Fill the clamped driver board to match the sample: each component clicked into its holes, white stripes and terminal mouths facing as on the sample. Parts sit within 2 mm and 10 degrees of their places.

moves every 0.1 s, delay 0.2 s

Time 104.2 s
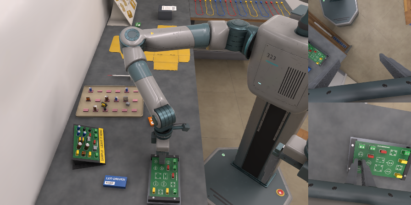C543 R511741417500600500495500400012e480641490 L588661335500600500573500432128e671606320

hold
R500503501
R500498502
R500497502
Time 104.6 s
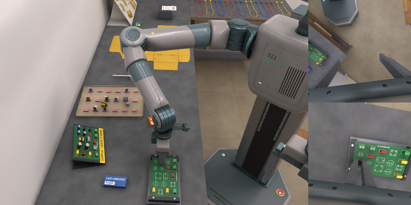C543 R511741417500600500495500400012e481641489 L589661335500600500573500432128e671606320

hold
hold
hold
hold
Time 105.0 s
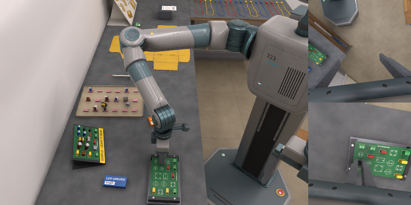C543 R511741417501600500495500400012e480641489 L588662335500600500573500432128e671606320

hold
R500497501500500500510
R500497501500500500506
hold
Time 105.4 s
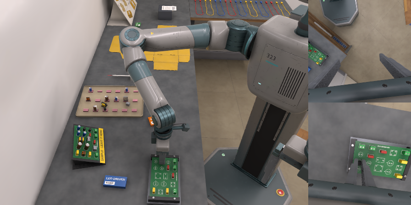C543 R511741417500600500495500400012e480641490 L588661335500600500573500432128e671606320

hold
R501495500
R501486500
R501473501
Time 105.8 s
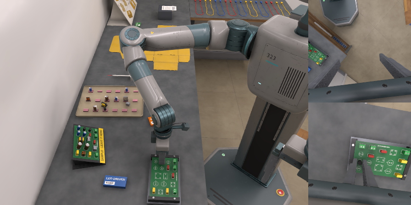C543 R510740417500600500495500400018e480641490 L588661335500600500573500432128e671606320

R501460501
R494452508500504500506e500474514
R484449520500511500500e499473531
R469458536500519500500e499480550
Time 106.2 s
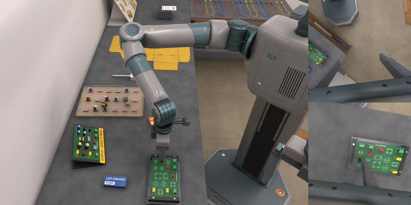C543 R510732417500600500495500400018e480637491 L588661335500600500573500432128e671606320

R458474550500526500500e500491564
R450490560501531500500e503500569
R446499563501533500500e506506571
R445502564501534500500e510508570
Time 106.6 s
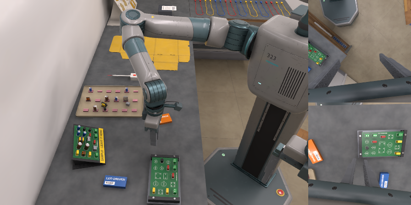C543 R502720426500600499478500402024e480630506 L588661335500600500573500432128e671606320

R445502564500534500500e513510566
R446503564500534500500e515511560
R446502564500534501500e517510556
R446502564501534501500
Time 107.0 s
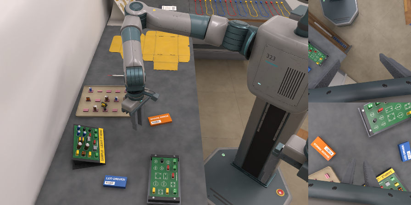C543 R482720449501600500439500420024e483632530 L588661335500600500573500432128e671606320

R445502564501534501500
R445502563501534500500
R445502563501534500500
R447505562501533501500
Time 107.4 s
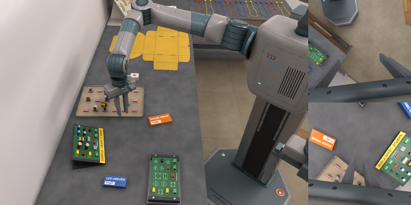C543 R464721470501600500414500449024e489636548 L588661335500600500573500432128e671606320

R450510559501532501500
R458521550501527501500
R468533538500520501500e500505501
R480539524500513501500e497505496
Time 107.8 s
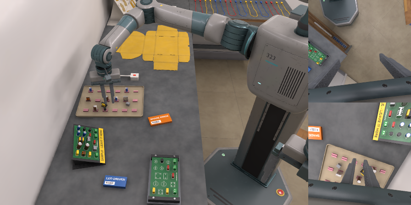C543 R446723490501600500401501485024e494639558 L588661335500600500573500432128e671606320

R490537513e495504492
R496528505
R499515501
hold
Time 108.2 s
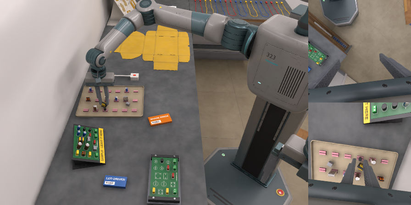C543 R439736498501600499400501500024e494641558 L588661335500600500573500432128e671606320

hold
hold
hold
hold
R502498499
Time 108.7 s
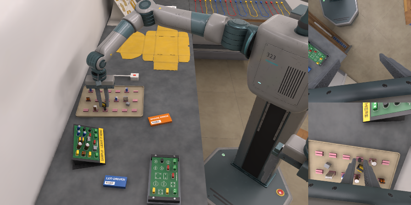C543 R439739498501600500400501500024e494641557 L588661335500600500573500432128e671606320

hold
R502498499
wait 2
R502505500501500501500
R502512500
R502516500
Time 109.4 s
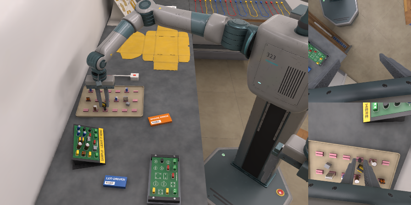C543 R439738498501600499400501500024e494641557 L588661335500600500573500432128e671606320

R501515500
R501509500
R501504500500500500476
hold
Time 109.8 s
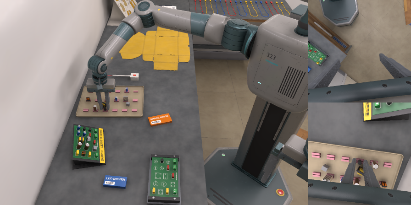C543 R439743498500600501400500500024e493642556 L588661335500600500573500432128e671606320

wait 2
R502497500
R502489500
R502476500
R502459498
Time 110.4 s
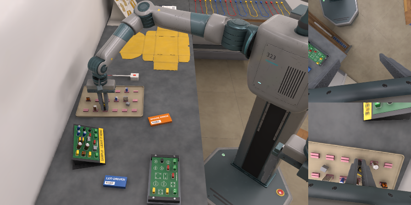C543 R439744498500600501400500500012e493642555 L588661335500600500573500432128e671606320

R506446495500498500500
R518445482500490500500
R533452467500482500500
R547468453500475500500e495491489
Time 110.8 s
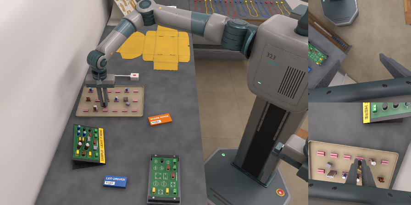C543 R440734497500600500400500500012e494641558 L588661335500600500573500432128e671606320

R555482445500471500500e490491481
R558492441500468499500e485489471
R560496439500467499500
R560497439500467499500
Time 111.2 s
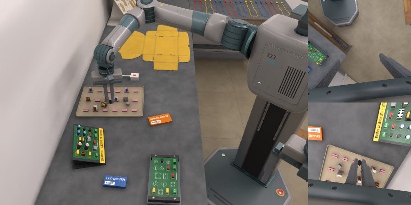C543 R452721484499600500403499476012e494638558 L588661335500600500573500432128e671606320

R561498439500467499500
R561498439500467499500
R561498439500467499500e481489443
R561498439499467499500e483488436
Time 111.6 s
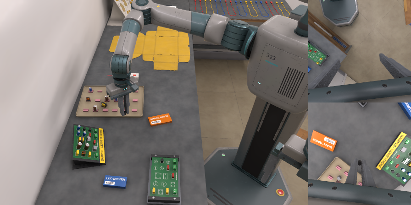C543 R471720465499600501418499442012e488635546 L588661335500600500573500432128e671606320

R561498439499467499500
R560497439499467499500
R560498440500468499500
R557503443500469500500
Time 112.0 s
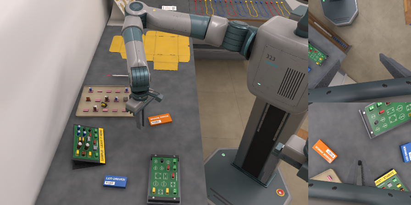C543 R490720444499600500446500416012e482631526 L588661335500600500573500432128e671607320

R553510448500472500500e499501425
R543521458499477500500e502508436
R532531469499483499500e503516450
R520538481499489499500e502521467
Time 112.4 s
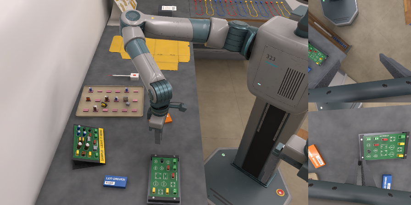C543 R509721425499600501478501402012e480630501 L588661335500600500573500432128e671607320

R511538490
R505532496
R502524500
R501514501
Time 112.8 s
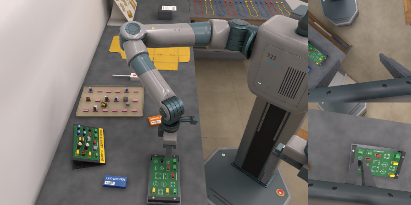C543 R517732416500600501494501400012e481635487 L588661335500600500573500432128e671606320

hold
hold
hold
hold
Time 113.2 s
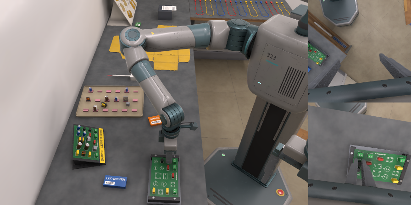C543 R517739416500600500495500400012e481639486 L588661335500600500573500432128e671606320

hold
R500499501
hold
R499500501
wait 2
R501499501
hold
